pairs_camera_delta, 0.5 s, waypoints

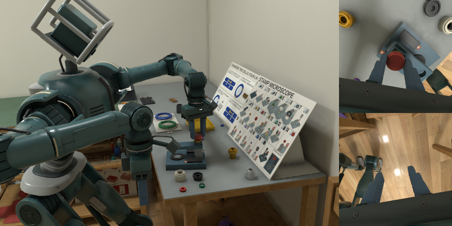R -67 204 832, 5 94 33, 12 32 -94, 47. L 107 81 1247, 6 94 34, -91 19 -38, 33. Base. Camera 616, -5 -94 -33

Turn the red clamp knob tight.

R: position x=+0 y=+0 z=+0 | L: position x=+0 y=+0 z=+0 rotation rx=-1.9 ry=-32.9 rz=-11.7 grip=+15 | base forward=+0 left=+0 turn_left=+0.0
